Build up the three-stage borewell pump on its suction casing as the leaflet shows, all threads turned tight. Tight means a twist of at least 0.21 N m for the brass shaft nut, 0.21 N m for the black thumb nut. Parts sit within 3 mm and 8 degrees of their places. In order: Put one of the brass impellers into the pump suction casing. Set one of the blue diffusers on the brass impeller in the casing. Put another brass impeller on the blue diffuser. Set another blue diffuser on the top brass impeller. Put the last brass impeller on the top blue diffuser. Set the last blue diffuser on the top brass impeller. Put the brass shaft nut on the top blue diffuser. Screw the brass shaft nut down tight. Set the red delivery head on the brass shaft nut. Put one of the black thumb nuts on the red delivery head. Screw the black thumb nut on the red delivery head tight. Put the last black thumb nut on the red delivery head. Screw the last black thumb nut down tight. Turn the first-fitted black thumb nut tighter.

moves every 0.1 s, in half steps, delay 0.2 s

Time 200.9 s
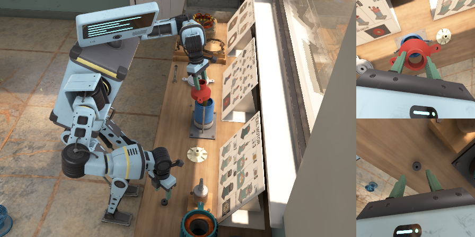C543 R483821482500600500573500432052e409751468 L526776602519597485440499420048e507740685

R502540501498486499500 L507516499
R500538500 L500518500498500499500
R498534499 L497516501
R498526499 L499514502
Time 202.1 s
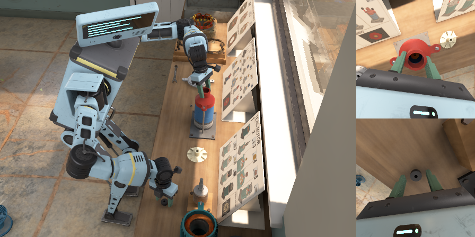C543 R484835481500600499584500446052e413753468 L531787602520597485439500420048e508746685

R500500500500498500460
R500500500500500500460 L498500499
R500500500500500500461
L500496500
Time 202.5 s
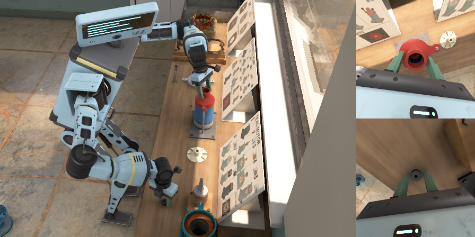C543 R484835481500600499585500447031e413753468 L531787602520597485439500420059e508746685

L500488500
L500464500
R500496500 L500442504500498500500
R500478500500494500500 L500432526501486503500
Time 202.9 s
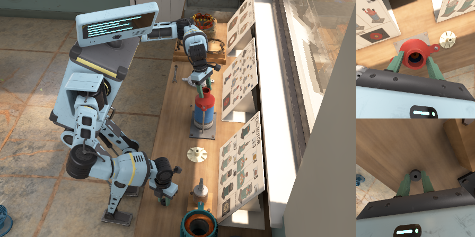C543 R484835481500600499585500447028e413753468 L531785601520597485439500420059e508746685

R504458506501486498500 L498440553503474503500
R517442533501474498500 L497476581503462503500
R531434562500466500500 L497520598502452505500
R540436581499464502500e550484503 L500544606501450507500
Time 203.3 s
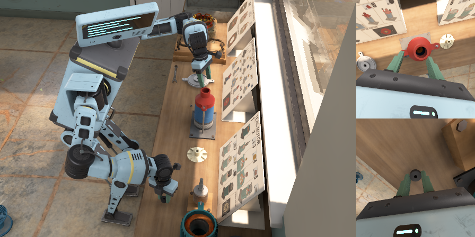C543 R485829482501600500588499453028e412753468 L531772609520597489451500413059e507739688

R543442586501464503500e563476509 L501546604501450507500e478518582
R543446586502464501500 L497546602502450505500
R543446586500464500500 L495544602502448505500
R543444586500464500500 L495544604501448507500
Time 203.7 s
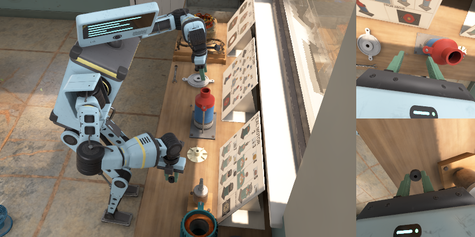C543 R493816500500600500598500479028e422749469 L530781632518598497486499401059e503742705

R544444589502464501500 L496546604500450506500
R544444589503464499500 L497546602500450506500
R544446589501464498500e576466537 L495546602500450506500
R543448586500464500500e575464544 L495544602498450506500
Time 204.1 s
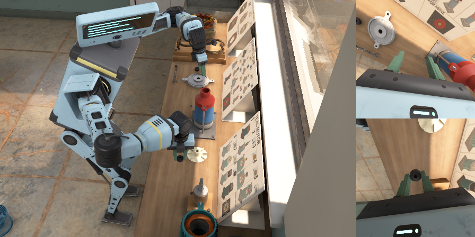C543 R502804519500600500600500506028e438744473 L529791654514599503525500403059e495748721

R544448589500464500500e575468550 L495544602498450506500
R545452592502464501500e574470556 L496546600498450506500
R545454592500464500500 L496546600496450505500
R547460592501464498500 L496544600496450505500
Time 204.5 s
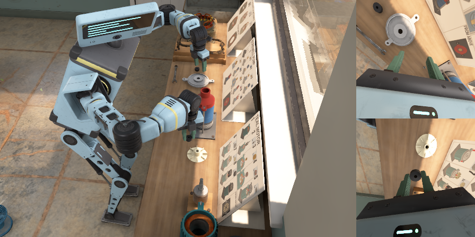C543 R512792538500600500595500533028e454737483 L528801676508600506559500419059e484752736

R546464594501464498500 L496544600497448503500
R547474597500464500500 L496544600497448503500
R549482598500462500500e560488585 L496544600495450502500
R549490598501464498500e554490589 L497544598495452502500
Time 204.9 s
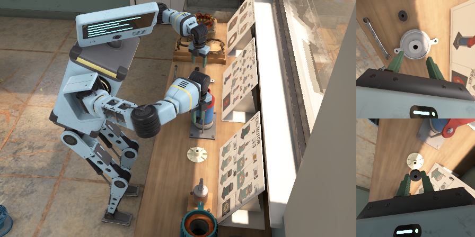C543 R522784558500600500582500557028e470732498 L528810697502600504585500448059e471755746

R544496593501466498500 L495542593496454500500
R531508567501472498500 L496534574497462501500
R518518535501480498500 L497520549497474501500
R508516512 L500510522498488499500
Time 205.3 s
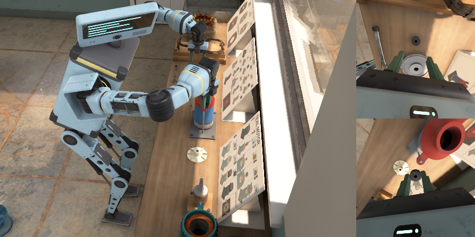C543 R531782579500600500564500577028e482731517 L527820718500600501598500481059e460756752

hold
hold
hold
R493502506
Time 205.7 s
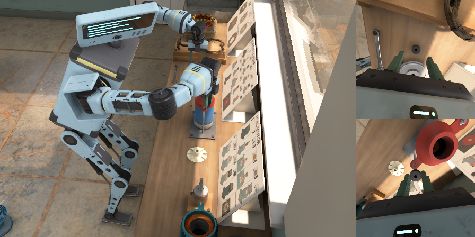C543 R533784582500600500559500581028e484733522 L527822722500600500599500489059e457756753

R485504511
R484506513
R487508510
R493510506499500502500
R499512502
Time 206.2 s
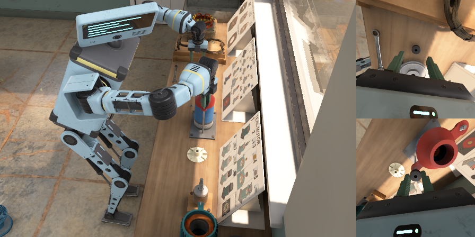C543 R531785584501600500559500580028e484733522 L527822722500600500599500489059e457756753

R500512500
R500510500500504500500
R500506500500526500500
R498502499500554500500
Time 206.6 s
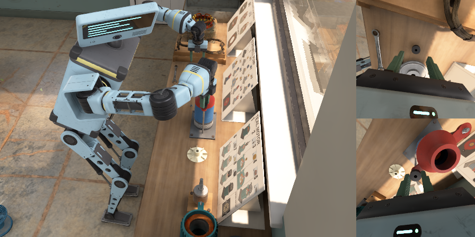C543 R530788584500600500559500580028e485734522 L527822722500600500599500489059e457756753

R498502499500580500500
R500502500499596502500e497482503
R500502500499600502500
R500502500499602502500
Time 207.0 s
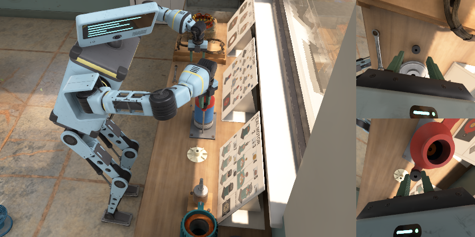C543 R530788584500600500584500554028e485733522 L527822722500600500599500489059e457756753

R500502500499602502500
R500502500499602502500
R500502500499602502500
R500502500499602502500e496482505
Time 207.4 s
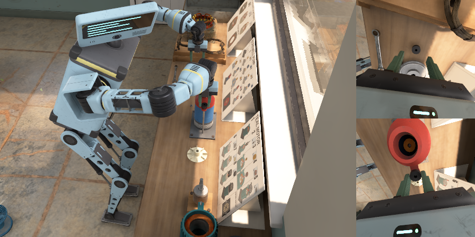C543 R530788584500600500598500481028e484730523 L527822722500600500599500489059e457755753

R500502500499602502500
R501502498499602502500
R501502498499602502500
R501502498499602502500
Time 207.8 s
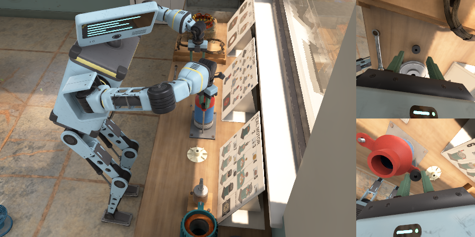C543 R530788584501600500558499418028e483727524 L527822722500600500599500489059e457755753

R501502498499602502500e496480509
R501502498500602500500
R501502498498602499500
R501502498499602502500 L500498500
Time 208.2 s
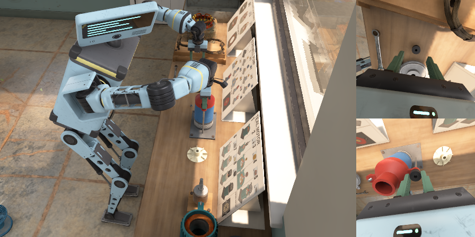C543 R530788584500600500486500401028e483723525 L527822722500600500599500489059e457755753

R501502498499602502500
R502502496497602501500e494474515
R502502496497600501500
R500502496497600501500
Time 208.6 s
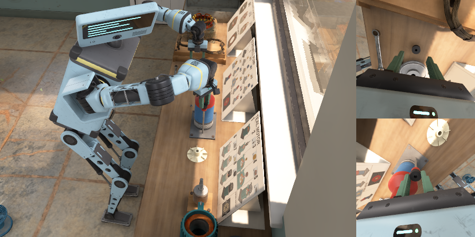C543 R530788585500600500421500439028e482720526 L527822722500600500599500489059e457756753

R500502496499602502500
R500502496499596502500
R500502496499560502500
hold
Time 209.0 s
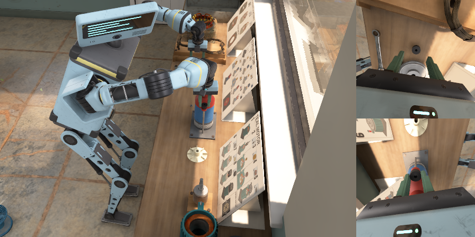C543 R530788585501600500400501510028e480715529 L527822722500600500599500489059e457755753

hold
R499502497499500502500
hold
R501500498500500500500
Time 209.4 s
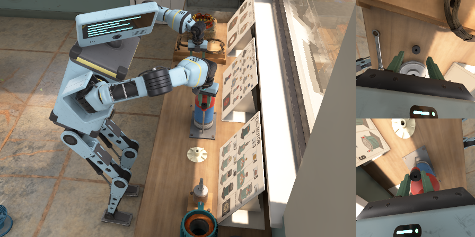C543 R530788585501600500407501535028e480713530 L527822722500600500599500489059e457755753

hold
hold
hold
R500500500500500500500
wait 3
R500500500499490502510
R499502497497448501507e508522490
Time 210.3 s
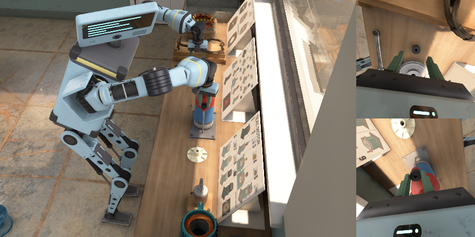C543 R530788585501600500407501537028e480713530 L527822722500600500599500489059e457755753

R499502497500406500500e512540477
R501502498500386500500
R501500498500382500500
R500498500500380500500
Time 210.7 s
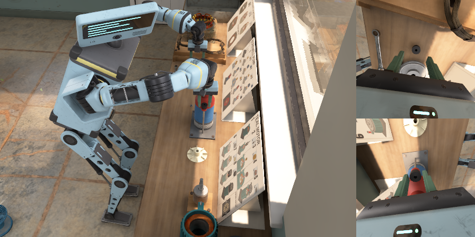C543 R530789584500600500401500490035e481717528 L527822722500600500599500489059e457756753

R500500500501382498500
R500500500501382498500
R500502500500382500500
R500500500500382500500e505516498
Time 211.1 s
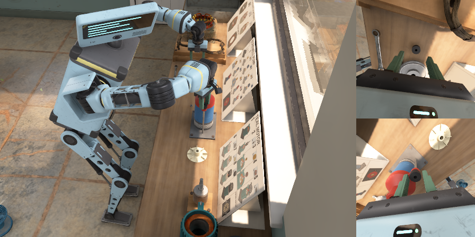C543 R530789584500600499445500416035e483723525 L527822722500600500599500489059e457756753

R500500500500382500500
R499500502501382498500
R500502500500382500500
R500500500500380500500e502512496
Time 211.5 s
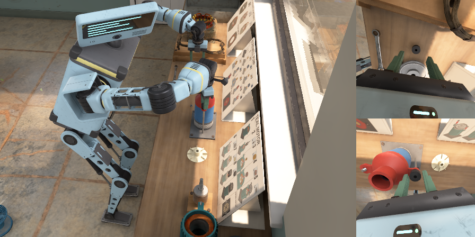C543 R530789584500600499530499405035e484727524 L527822722500600500599500489059e457755753

R500500500502380501500
R500500500503382499500
R500500500501382498500
R500500500500382500500
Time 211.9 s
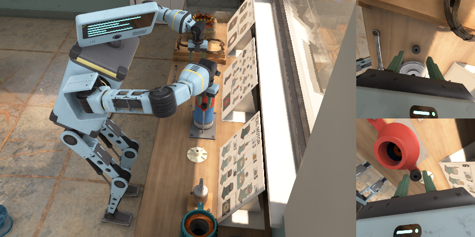C543 R530789584500600499593500464035e484731523 L527822722500600500599500489059e457755753

R500500500500382500500e502506501
R500502500501382498500
R500498500501382498500
R500500500500382500500
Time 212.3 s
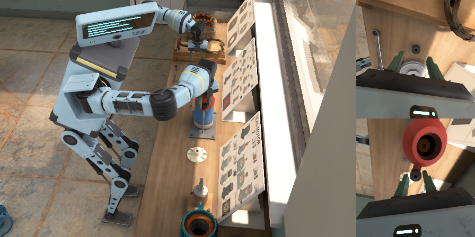C543 R530789584500600499587500549035e485734522 L527822722500600500599500489059e457755753

R502500501500382500500
R499500502500380500500
R500500500501380498500e502506501
R500500500501382498500
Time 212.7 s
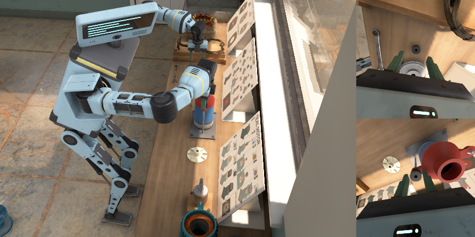C543 R530789584500600500517500598035e485737522 L527822722500600500599500489059e457755753

R500500500500390500500
R500502500500430500500
hold
hold
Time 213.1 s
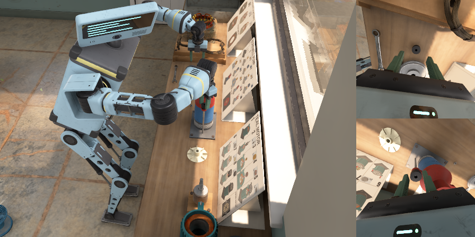C543 R530789584500600500440500580035e485739522 L527822722500600500599500489059e457755753

hold
R500500500500548500465
R500500500500596500500e499486502
R500500500499616502500
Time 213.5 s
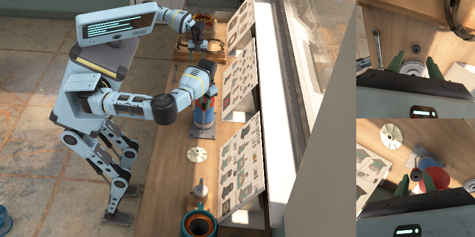C543 R530789584500600500440500580035e485739522 L527822722500600500599500489059e457755753

R501500498499618502500
R501500498499618502500
R501500498497618501500
R501500498497618501500e498486504
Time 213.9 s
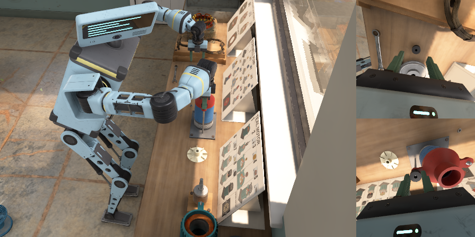C543 R530789584500600500520500598029e485737522 L527822722500600500599500489059e457755753

R501500498497618501500
R501500498499618502500
R501500498499616502500e498484504
R501500498499616502500
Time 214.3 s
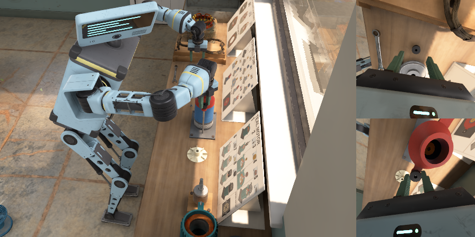C543 R530789584500600500589500546029e485735522 L527822722500600500599500489059e457755753

R501500498497618501500
R501500498499618502500
R501500498499618502500e497480503
R501500498499618502500
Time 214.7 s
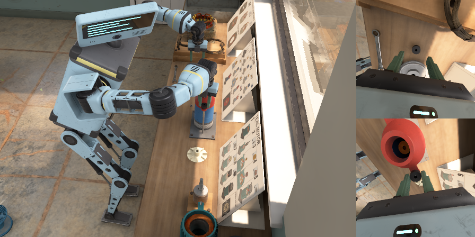C543 R530789584500600499592499462029e484732522 L527822722500600500599500489059e457755753

R501500498499618502500
R501500498499618502500
R501500498499618502500
R501500498500616500500e495476507
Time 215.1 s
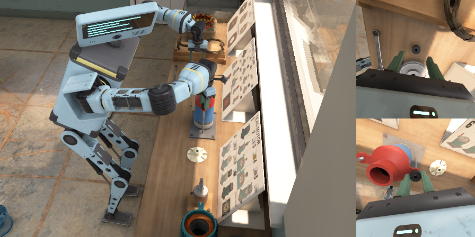C543 R530789584500600499530499404029e484729523 L527822722500600500599500489059e457755753

R501500498500616500500
R501500498499618502500
R501500498499618502500
R499500497497618501500
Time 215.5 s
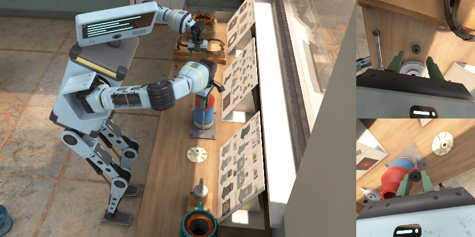C543 R530789584500600500446500416029e483724524 L527822722500600500599500489059e457755753

R499500497497618501500
R499500497499618502500e494472515
R499500497499608502500
R499500497499568502500
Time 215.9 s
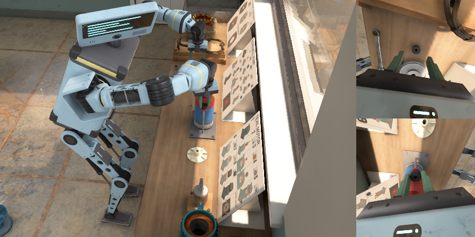C543 R530789584501600500401501489029e482721526 L527822722500600500599500489059e457755753

R501500498499526502500
hold
hold
R499500497499450502510
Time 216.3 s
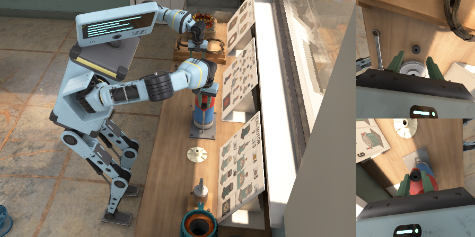C543 R530789584501600500405501530029e481717528 L527822722500600500599500489059e457755753

R499500497500400500507
R500500500500382500500
R499500502500382500500
R499500502500382500500
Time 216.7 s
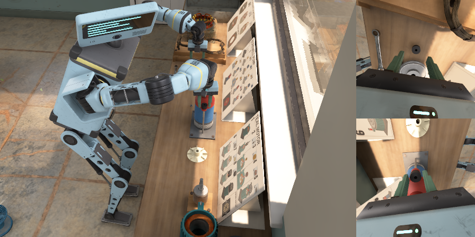C543 R530789584501600500401501484036e482719526 L527822722500600500599500489059e457755753

R500500500500382500500
R500500500500382500500e502514494
R500502500501382498500
R500500500501382498500
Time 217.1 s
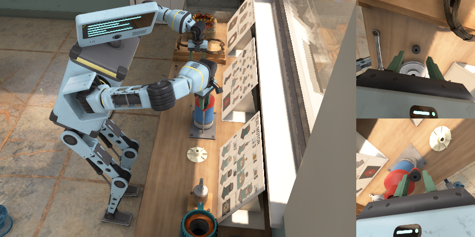C543 R530789584500600499450499413036e483725524 L527822722500600500599500489059e457755753

R500500500500382500500
R502500501500382500500
R502500501500382500500e502512496
R500500500500382500500
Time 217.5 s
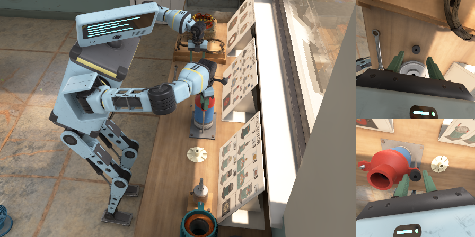C543 R530789584500600499535499407036e484728523 L527822722500600500599500489059e457755753

R500498500501382498500
R500500500502382501500
R500500500500382500500
R500500500501382498500e500508496
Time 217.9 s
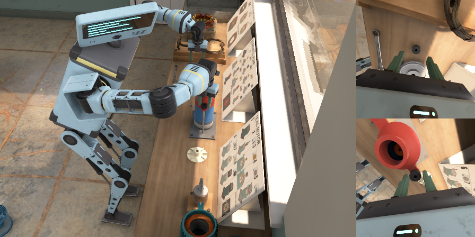C543 R530789584501600499595499468036e484732523 L527822722500600500599500489059e457755753

R500502500500382500500
R500500500500382500500
R499500502500382500500
R500500500500382500500
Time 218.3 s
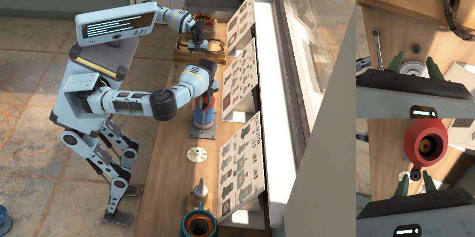C543 R530789584500600499585500553036e485734522 L527822722500600500599500489059e457755753

R500500500501382498500e501506498
R500500500501382498500
R500500500500382500500
R500500500500382500500
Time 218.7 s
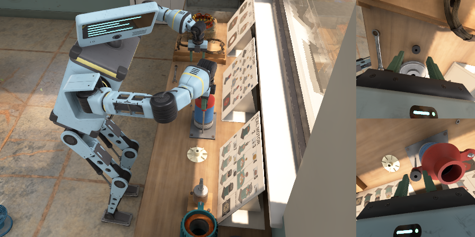C543 R530789584501600500513500599036e485737522 L527822722500600500599500489059e457755753

R500500500500390500500
R500500500500430500500
hold
hold
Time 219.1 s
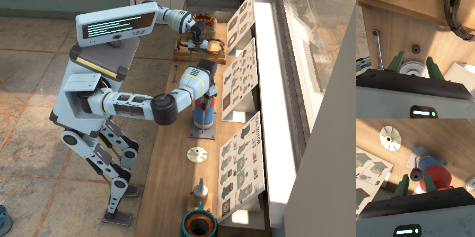C543 R530789584500600499436500577036e486739522 L527822722500600500599500489059e457755753

hold
R500500500500548500464e498490499
R500500500500598500500
R500500500500618500500
